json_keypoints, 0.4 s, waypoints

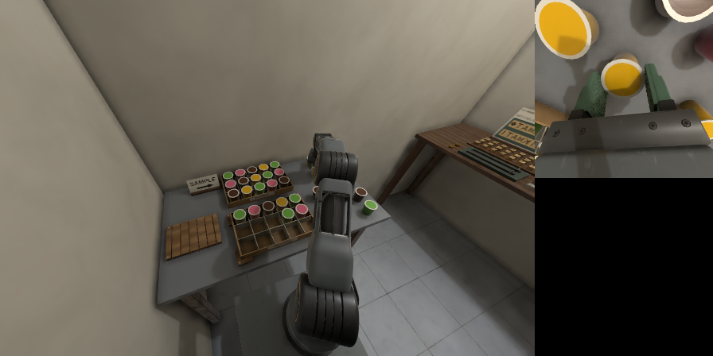R 611 -324 58, 19 -18 -97, -69 -73 0, 51. Camera 18 141 662, 68 -22 -70, -31 -95 0
{"arm": {"points": [588.0, -303.3, 174.0, 635.2, -298.7, 58.3, 586.5, -350.1, 58.0]}}

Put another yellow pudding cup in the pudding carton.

{"arm": {"points": [588.0, -303.3, 185.9, 634.2, -299.8, 70.1, 587.6, -349.0, 69.9]}}
